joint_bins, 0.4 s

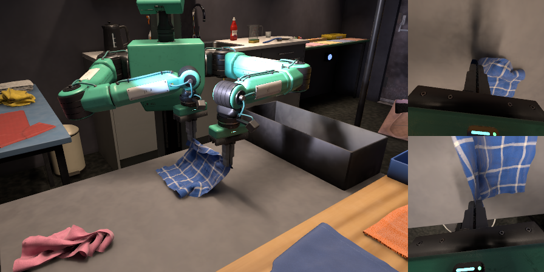R joints 84 9 -79 101 86 -100 62, 480 75 110, -1 1 -100, 49 -87 -1, 2. L joints 91 34 -88 87 90 -91 76, 658 172 98, 0 -1 -100, 39 -92 1, 2. Torso joints 451. Base. Camera 1457 23 534, -91 9 -40, 10 99 -2

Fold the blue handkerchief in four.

157 116 127 117 156 130 138 2 145 136 136 128 141 109 132 0 128 128 128 128
